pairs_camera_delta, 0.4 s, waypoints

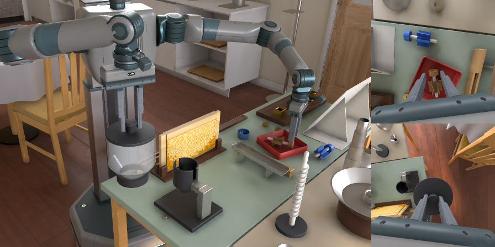R -148 3 996, -3 88 47, -88 20 -43, 35. L 455 51 1581, -2 88 47, -50 40 -77, 46. Base. Camera 849, 3 -88 -47

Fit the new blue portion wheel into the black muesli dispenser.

R: position x=+0 y=-1 z=+0 rotation rx=+0.1 ry=+0.3 rz=+0.1 grip=-10 | L: position x=+31 y=-30 z=-19 rotation rx=+0.2 ry=-13.5 rz=-6.7 | base forward=+0 left=+0 turn_left=+0.0
